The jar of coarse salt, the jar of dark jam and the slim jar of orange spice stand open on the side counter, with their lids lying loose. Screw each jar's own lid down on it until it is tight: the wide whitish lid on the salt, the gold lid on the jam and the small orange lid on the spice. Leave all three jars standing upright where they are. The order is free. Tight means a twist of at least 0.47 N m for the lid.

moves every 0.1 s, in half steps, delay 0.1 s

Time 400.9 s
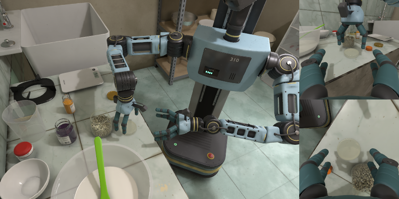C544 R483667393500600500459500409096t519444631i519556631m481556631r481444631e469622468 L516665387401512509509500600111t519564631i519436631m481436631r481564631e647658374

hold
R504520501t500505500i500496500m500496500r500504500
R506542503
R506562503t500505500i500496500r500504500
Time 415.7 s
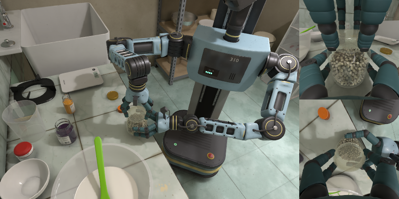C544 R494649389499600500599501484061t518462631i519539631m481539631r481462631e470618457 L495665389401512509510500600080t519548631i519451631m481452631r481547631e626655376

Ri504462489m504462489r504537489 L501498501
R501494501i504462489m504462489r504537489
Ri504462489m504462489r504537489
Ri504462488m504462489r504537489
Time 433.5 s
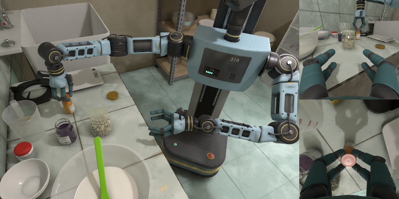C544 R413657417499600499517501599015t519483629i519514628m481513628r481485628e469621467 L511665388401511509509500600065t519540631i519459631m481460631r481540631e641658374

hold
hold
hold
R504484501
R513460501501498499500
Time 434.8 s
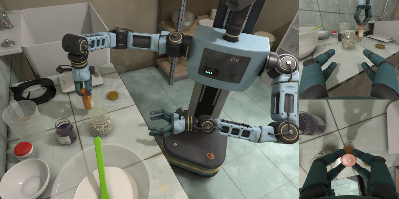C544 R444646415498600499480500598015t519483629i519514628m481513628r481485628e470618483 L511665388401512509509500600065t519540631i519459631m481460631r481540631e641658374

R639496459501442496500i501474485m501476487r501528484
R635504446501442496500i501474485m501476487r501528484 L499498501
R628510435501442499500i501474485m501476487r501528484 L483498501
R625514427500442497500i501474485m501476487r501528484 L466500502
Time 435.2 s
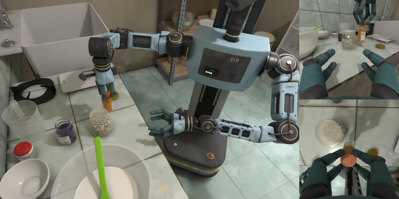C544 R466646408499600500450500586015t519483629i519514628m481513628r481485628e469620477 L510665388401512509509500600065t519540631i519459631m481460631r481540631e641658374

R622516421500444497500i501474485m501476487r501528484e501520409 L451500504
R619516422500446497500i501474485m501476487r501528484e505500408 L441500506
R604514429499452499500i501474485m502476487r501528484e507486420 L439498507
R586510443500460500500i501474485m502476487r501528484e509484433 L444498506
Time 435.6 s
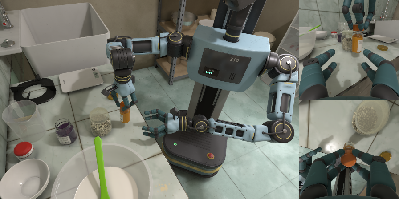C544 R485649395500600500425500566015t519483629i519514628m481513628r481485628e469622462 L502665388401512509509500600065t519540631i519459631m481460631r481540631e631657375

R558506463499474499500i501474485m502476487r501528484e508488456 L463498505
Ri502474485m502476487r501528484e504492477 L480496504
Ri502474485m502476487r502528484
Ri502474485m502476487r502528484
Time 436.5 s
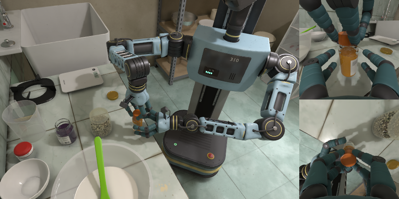C544 R494650389500600500416500555015t519483629i519514628m481513628r481485628e470620457 L495665389401512509509500600059t519537631i519462631m481462631r481537631e626656377

Ri502474485m502476487r502528484 Lt500495500i500505500m500505500r500495500
Ri502474485m502476487r502528484 Lt500495500i500505500m500505500r500495500
Ri502474485m502476487r502528484 Lt500495500i500505500m500505500r500495500
Ri502474485m502476487r502528484 Lt500495500i500505500m500505500r500495500
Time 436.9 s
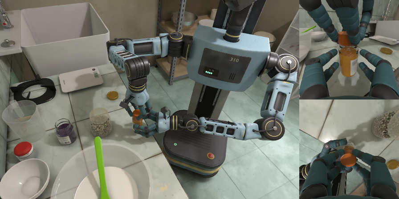C544 R494650389500600500416501555015t519483629i519514628m481513628r481485628e470620457 L495665389401512509509500600048t519531631i519467631m481467631r481532631e626656377

Ri502474485m502476487r502528484 Lt500495500i500505500m500505500r500495500
Ri502474485m502476487r502528484 Lt500495500i500506500m500505500r500495500
Ri502474485m502476487r502528484 Lt500495500i500506500m500506500r500495500
Ri502474485m502476487r502528484 Lt500498500i500501500m500501500r500494500
Ri502474485m502476487r502528484 Lt500495499i500508498m500508498r500492498
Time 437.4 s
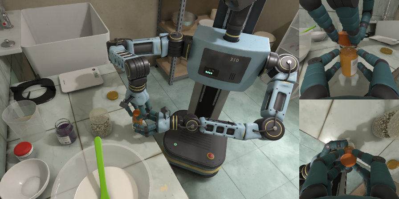C544 R494650389500600500416500555015t519483629i519514628m481513628r481485628e470620457 L495665389401512509509500600039t519526631i519471632m481472632r481527632e626656377

Ri502474485m502476487r502528484 Lt500485495i500523492m500523492r500478492
Ri502474485m502476487r502528484 Lt500477491i500536485m500536485r500467485
Ri502474485m502476487r502528484 Lt500476490i500538483m500538483r500464483
Ri502474485m502477487r502528484
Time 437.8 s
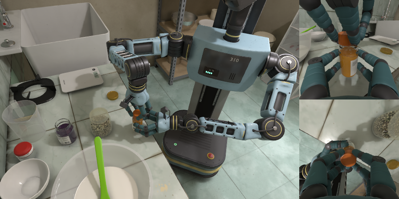C544 R495650389500600500416501555015t519483629i519514628m481513628r481485629e470620457 L495665389401512509509500600035t519524630i519473631m481473631r481525631e626656377

Ri502474485m502477487r502528483 L504500501500500500500m500538483
Ri502474485m502477487r502528483
Ri502474485m502477487r502528483
Ri502474485m502477487r502528483
R501496501499506501500i502474485m502477487r502528483 L503498500
R501496501499542501500i502474485m502477487r502528483
R501496501500584500500i502474485m502477487r502528483
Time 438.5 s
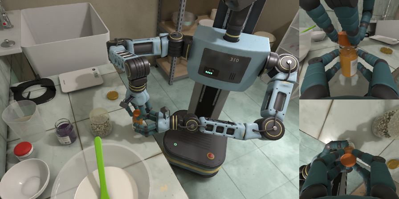C544 R495650389500600499420500560015t519483629i519514628m481513628r481485628e470620457 L495665389401512509509500600035t519523630i519473631m481473631r481525631e626656376

R501498501500616500500i502474485m502477487r502528483
R501498501500630500500i502474485m502477487r502528483
R501498501500634500500i502474485m502477487r502528483
R501496501500634500500i502474485m502477487r502528483
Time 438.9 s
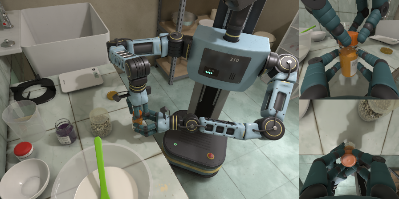C544 R495650389500600499476501597015t519483629i519514628m481513628r481485628e470620457 L495665389401513509509500600035t519523630i519473631m481473631r481525631e626656376

R501496501500636500500i502474485m502477487r502528483
R501496501500636500500i502474485m502477487r502528483e499494501
R501498501500636500500i502474485m502477487r502528483
R500496503500636500500i502474485m502477487r502528483
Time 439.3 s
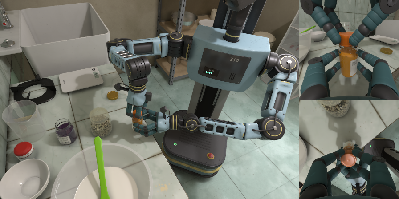C544 R495650389500600499551501586015t519483629i519514628m481513628r481485628e470620457 L495665389401513509509500600035t519524630i519473631m481473631r481525631e626655376

R500496503500636500500i502474485m502476487r502528483
R500496503500630500500i502474484m502476487r502528483
R501496501500602500500i502474484m502476487r502528483
R501496501500570500500i502474485m502476487r502528484
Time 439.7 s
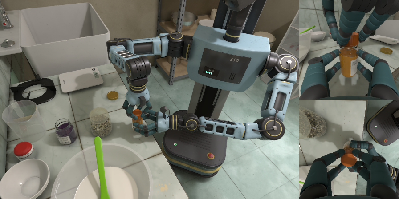C544 R495650389499600500595501531015t519483629i519514628m481513628r481485628e470619457 L495665389401513509509500600035t519524630i519473631m481473631r481525631e626655376

R501496501500546500500i502474485m502476487r502528484
R500496503499536499500i502474485m502476487r502528484
R499496501499532499500i502474485m502476487r502528484
R500496503500530500500i502474485m502476487r502528484
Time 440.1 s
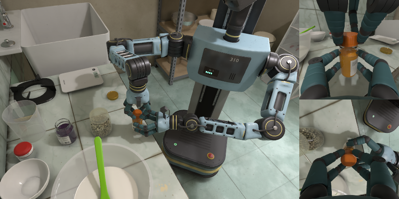C544 R495650389500600499600500507015t519483629i519514628m481513629r481485628e470620457 L495665389401513509509501600035t519524630i519473631m481473631r481524631e626655376

R501496501500524500500i502474485m502476487r502528484
R501498501500500500500i502474485m502475487r502528484 L501498501500500500500
Ri502474484m502475486r502528483
Ri502474484m502475486r502528483
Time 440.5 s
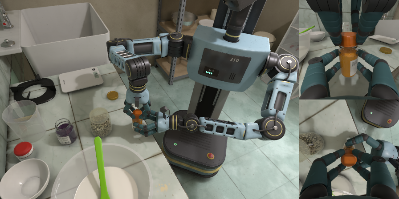C544 R495650389500600500600500502015t519483629i519514628m481513629r481485628e470620457 L495665389401513510510501599034t519523630i519473631m481473631r481524631e625654376

Ri502474484m502475486r502528483
Ri502474484m502475486r502528483
Ri502474484m502475486r502528483
R503496500500512500500i502474484m502475486r502528483
R503496500500528500500i502474484m502475486r502528483
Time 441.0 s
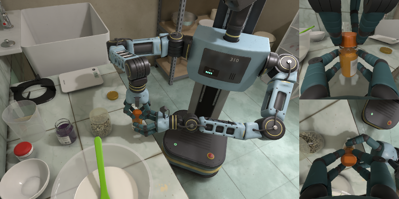C544 R495650389500600500600500502015t519483629i519514628m481513629r481485628e470620457 L495665389401513510510501600034t519523630i519473631m481473631r481524631e625655376

R501496501500544500500t499513495i502474485m502475486r502528484
R501498501500552500500i502474485m502475486r502528484
R501498501500544500500i502474485m502475486r502528484
Ri502474485m502475486r502528484
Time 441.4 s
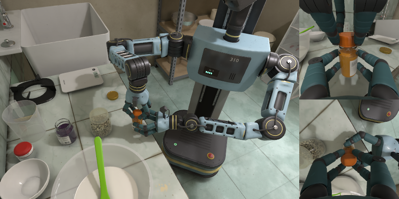C544 R495650388500600500597500477015t519483629i519514628m481514629r481485628e470620457 L495665389401513510510501599035t519523630i519472631m481473631r481524630e625654375

Ri502474485m502475486r502528484 Lt500479492i500538482m500538482r500466484
Ri502474485m502475486r502528484
R503496503497504500500i502474485m502475486r502528484
Ri502474485m502475486r502528484
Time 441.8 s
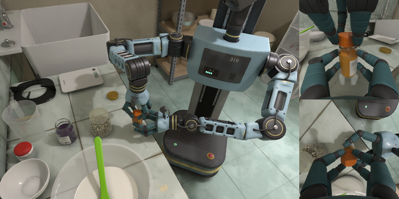C544 R495650388500600500596500473015t518483629i519514628m481514629r481485628e470620457 L495665389401513511511501599035t519523630i519472631m481473631r481524630e625654375

Ri502474485m502475486r502528484
R501498501i502474485m502475486r502528484
R501498501500504500500i502474485m502475486r502528484
R501498501500508500500i502474485m502475486r502528484
R501496501500512500500i502474485m502475486r502528484 L503498500
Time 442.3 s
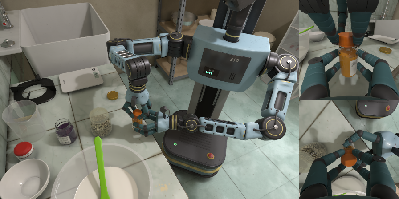C544 R495650389500600499596500472015t518483629i519514628m481514629r481485628e470620457 L495665389401513511511501599035t519523630i519473631m481473631r481524630e625654375

R501496501500516500500i502474485m502475486r502528484
R501496501500518500500i502474485m502475485r502528483
Ri502474485m502475485r502528483
Ri502474486m502475486r502528484
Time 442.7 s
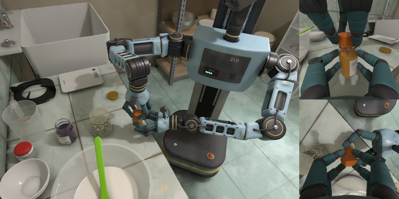C544 R495650389500600500594500465015t518483629i519514628m481514629r481485628e470620457 L495665389401513511511501599035t519523630i519472631m481473631r481524630e625654375

Ri502474486m502475486r502528484
Ri502474486m502475486r502528484
Ri502474485m502475485r502527483
Ri502474485m502475486r502527484
R501498501500506500500i502474485m502475486r502527484
R501498501500512500500i502474485m502475486r502527484
R501498501500516500500i502474485m502475485r502527483
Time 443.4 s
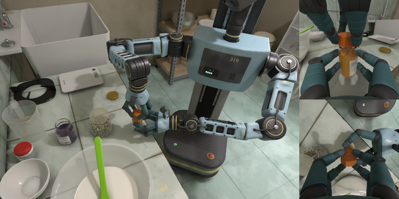C544 R495650389500600500593500464015t518483629i519514628m481514629r481486628e470620457 L495665389401513511511501599035t519523630i519472631m481473631r481524630e625653375

R501496501500518500500i502474485m502475485r502527483 Lt500479493r500467485
R501496501500516500500i502474485m502475485r502527483
Ri502474485m502475485r502527484
Ri502474485m502475485r502527484 Li500539481m500539481
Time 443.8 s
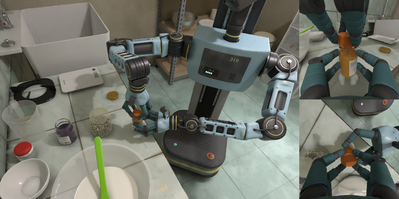C544 R495650389500600500591500458015t518483629i519514628m481514628r481486628e470620457 L495665389401513511512501599035t518523630i519472632m481472631r481523630e625653375

Ri502474485m502475485r502527484
Ri502474485m502475485r502527484
Ri502474485m502475486r502527484
Ri502474485m502475486r502527484 Lt500485496i500529489m500529489r500477492
Ri502474485m502475486r502527484 Lt500496499i500509498m500509498r500493498
Ri502474485m502475485r502527484 Lt500501500i500499500m500499500r500501500
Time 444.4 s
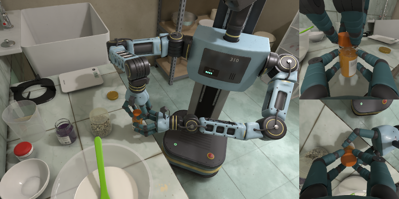C544 R494650389500600500591500458015t518483629i519514628m481514628r481486628e470620457 L495665389401513511512501599036t518523630i519471632m481471632r481523630e626653375

Ri502474485m502475486r502527484 Lt500503500i500497500m500497500r500504500
Ri502474485m502475486r502527484 Lt500505500i500495499m500496499r500506500
Ri502474485m502476487r502528484 Lt500516501i500486499m500487499r500516501
Ri502474485m502476487r502528484 Lt500517501i500490499m500489499
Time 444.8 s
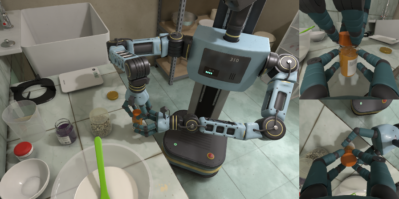C544 R494650389500600500590500456015t519483629i519514628m481513628r481485628e470620457 L495665389401513510510500600049t518531630i519466631m481466631r481530630e626655376

Ri502474485m502476487r502528484 Lt500510501m500493500r500510501
Ri502474485m502476487r502528484
Ri502474485m502476487r502528484 Lt500499500
R499498504499502501500i502474485m502476487r502528484 L507498501
R482494516499508501500i502474485m502476487r502528484 L521498500m500501500
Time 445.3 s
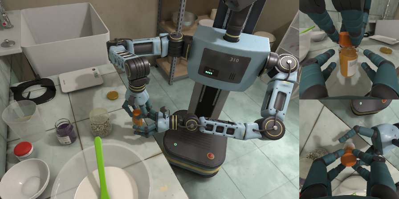C544 R494650389500600500589500455015t519483629i519514628m481513628r481485628e470620457 L495665389401513509509500600066t518541631i519459631m481459631r481540631e626655376

R462492530500516500500i502474485m502476487r502528484 L538500499
R436486550500526500500i502474485m502476487r502528484 L556500497
R414484565500534500500i502474485m502476487r502528484 L566500498
R399480576500540500500i502474485m502476487r502528484 L568498496
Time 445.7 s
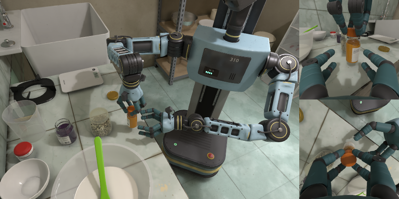C544 R485649395500600499583499444015t519483629i519514628m481513628r481485628e469619466 L503665388401513509509501600066t518541631i519459631m481459631r481540631e633657375

R392480581500542500500i502474485m502476487r502528484 L559498497
R387482578501544501500i502474485m502476487r502528484 L540498498
R382486574501544501500i502474485m502476487r502528484
R377490564501546501500t499514494i502474485m502476487r502528484
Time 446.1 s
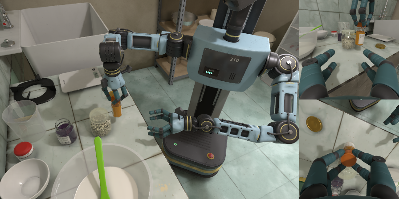C544 R466646408500600499567499426015t519483629i519514628m481513628r481485628e469617480 L510665388401513509509500600066t518541631i519459631m481459631r481540631e641657374

R371496553501546501500i502474485m502476487r502528484
R368502539501546501500i502474485m502476488r502528484
R365508527501544501500i502474485m502476487r502528484
R364514517500544503500i502474485m502476487r502528484
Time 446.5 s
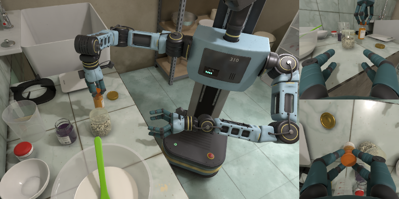C544 R444646415501600499545499411015t519483629i519514628m481513628r481485628e470617483 L510665388401513509509500600066t518541631i519459631m481459631r481540631e641657374

R363516511500544503500i502474485m502476487r502528484
R365520510500544503500i502474485m502476487r502528484
R376524509500542503500i502474485m502476487r502528484e498496425 Le499498499
R407536508500532503500i502474485m502476487r502528484
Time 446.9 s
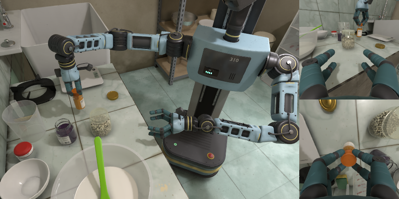C544 R421650417502600499522499402015t519483629i519514628m481513628r481485628e469618473 L510665388401513509509500600066t518541631i519459631m481459631r481540631e641657374

R441544506502520504500i502474485m502476487r502528484
R470542503i502474485m502476487r502528484
R489532501i502474485m502476487r502528484
R499518499i502474485m502476487r502528484
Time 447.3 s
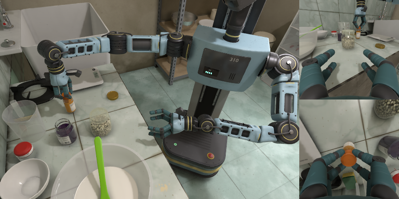C544 R413657418501600500513500401015t519483629i519514628m481513628r481485628e469618469 L510665388401513509509500600066t518541631i519459631m481459631r481540631e641657373

Ri502474485m502476487r502528484
Ri502474485m502476487r502528484
Ri502474485m502476487r502528484
Rt499513495i502474485m502476487r502528484
Ri502475486m502477488r502527485 Lt500501500i500499500m500499500r500502500
Rt500506498i501487494m501489495r501514494 Lt500513500i500487500m500487500r500514500
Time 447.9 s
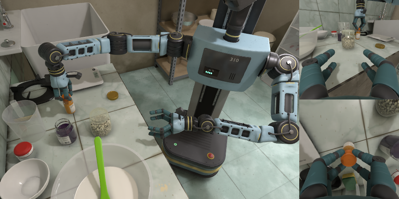C544 R413658418500600500513500401015t519483629i519514628m481513628r481485628e469618469 L510665388401513509509500600066t518541631i519459631m481459631r481540631e641657373

Rt500499500i500501500m500501500r500499500 Lt500514500i500486500m500486500r500515500
Rt500498500i500502500m500502500r500498500
Rt500496500i500504500m500504500r500496500
Rt500487501i500513501m500515501r500487501
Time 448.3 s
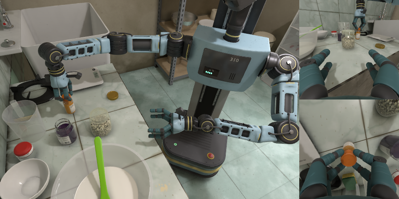C544 R413658418500600500514500401020t519481629i519517629m481516628r481483629e469618469 L510665388401513509509500600092t518554631i519446631m481446631r481554631e641657373

Rt499470502i500531502m500532502r500470502
Rt499471501i500535501m500536501r500466501 Lm500499500
Rt500482501i500523501m500523501r500478501
Rt500494500i500509500m500510500
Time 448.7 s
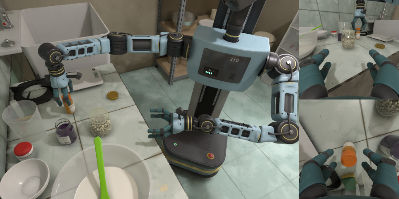C544 R413658418500600500513500401081t518451631i519548631m481548631r481452631e469618469 L510665388401513509509500600093t518555631i519445631m481445631r481555631e641657373

Rr500498500
R504482498 L506504484500496500500
R505456494499496501500 L513510458501492501500
R508444485496468504500 L521516432501486501500
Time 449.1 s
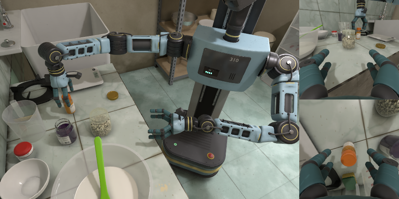C544 R413656417500600499514499401083t519450631i519550631m481550631r481450631e469618468 L511666385401513508508500600093t518555631i519445631m481445631r481555631e642657373

R510450477495424512500 L524520419500484503500
R514464467494388516500 L521518432500486503500
R515474462497368519500 L513510458
R516480458498362523500
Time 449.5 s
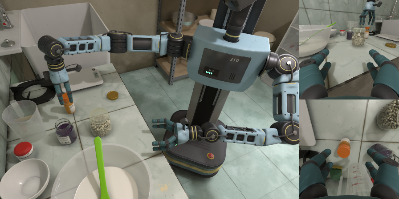C544 R415649412494600495562500421083t519450631i519550631m481550631r481450631e469616468 L514668374401511500500500600093t518555631i519445631m481445631r481555631e645659374

R517482454501360525500 L503500494500498500500
R517484454504360528500
R517484454507360531500
R517486454512362532500
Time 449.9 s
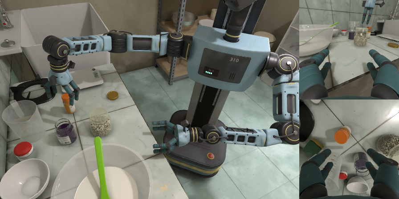C544 R417646404485598488599513490083t519450631i519550631m481550631r481450631e469617469 L514669373401511500499500600093t518555631i519445631m481445631r481555631e645659374

R517488454513362533500
R519490452516364536500
R519490452519364539500
R519492452522364541500
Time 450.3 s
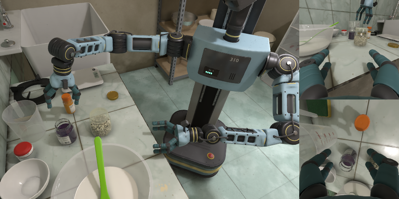C544 R419645396477596482572529563083t519450631i519550631m481550631r481450631e469617468 L514669373401511499499500600093t518555631i519445631m481445631r481555631e645659374

R519494452523366543500e500496497 Le499498499
R519496452526368545500
R519496452529368548500
R519498452532370551500
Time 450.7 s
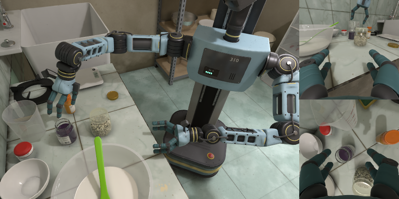C544 R422644388469592476499525597083t519450631i519550631m481550631r481450631e469616468 L514669373401511499499500600093t518555631i519445631m481445631r481555631e645659374

R519498452535372551500
R515498462529398542500
R510498477517438526500
hold
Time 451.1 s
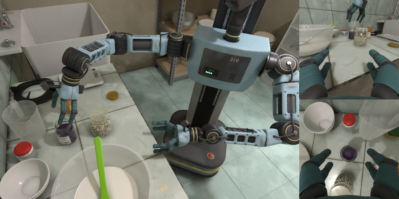C544 R424644381463588471440502580083t519450631i519550631m481550631r481450631e469617466 L514669373401511499499500600093t518555631i519445631m481445631r481555631e645659374

hold
hold
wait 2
R494510497t500505500i500495500m500494500r500506500
R488524492
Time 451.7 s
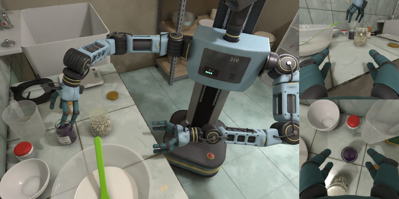C544 R424644381463588470437500578083t519450631i519550631m481550631r481450631e469617466 L514669373401511499499500600093t518555631i519445631m481445631r481555631e645659374

R482536487i500495500
R479544484t500503500i500495500m500495500r500505500
R479546484t500510500i500485500m500485500r500515500
R482542487t500504500i500494500m500494500r500506500
